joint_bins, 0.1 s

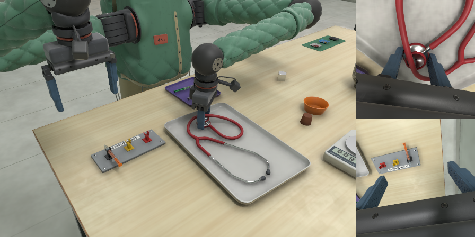R joints 107 74 -78 101 -80 116 -150, 661 -564 237, 0 0 -100, 0 -100 0, 110. L joints 101 8 -95 99 -80 85 -59, 652 -219 19, -1 0 -100, 53 -85 0, 45. Torso joints 479. Camera 1196 -718 545, -66 48 -58, 59 80 0

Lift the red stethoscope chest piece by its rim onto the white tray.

128 128 128 128 128 128 128 255 128 128 128 128 128 128 128 83 128
